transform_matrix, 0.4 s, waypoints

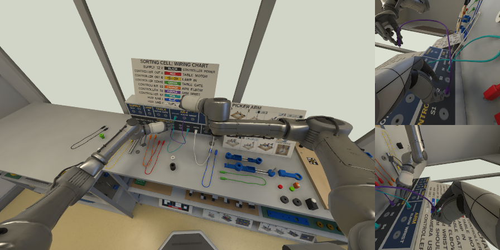R 675 -18 1110, 77 4 -64, 19 94 29, 0, tips 17 40 135, 18 61 136, 7 49 68, -11 46 60. L 746 97 890, 66 -48 -57, 18 85 -50, 16, tips 15 -28 134, 16 -74 135, 7 -47 80, -11 -43 71. Base. Camera 139 -3 1500, 72 -2 -70, -3 -100 0
right matrix: -0.613 0.194 0.766 0.675 0.344 0.938 0.038 -0.018 -0.711 0.287 -0.642 1.110; gripper: 0.000; thumb: 0.017 0.040 0.135; index: 0.018 0.061 0.136; middle: 0.007 0.049 0.068; ring: -0.011 0.046 0.060
left matrix: -0.724 0.185 0.665 0.746 -0.223 0.849 -0.479 0.097 -0.653 -0.495 -0.573 0.890; gripper: 0.016; thumb: 0.015 -0.028 0.134; index: 0.016 -0.074 0.135; middle: 0.007 -0.047 0.080; ring: -0.011 -0.043 0.071
base: 0.000 0.000 0.000

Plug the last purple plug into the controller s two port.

right matrix: -0.613 0.194 0.766 0.679 0.343 0.938 0.037 0.003 -0.711 0.286 -0.642 1.016; gripper: 0.001; thumb: 0.024 0.057 0.129; index: 0.020 0.045 0.130
left matrix: -0.724 0.188 0.664 0.721 -0.223 0.847 -0.483 0.128 -0.653 -0.497 -0.571 1.014
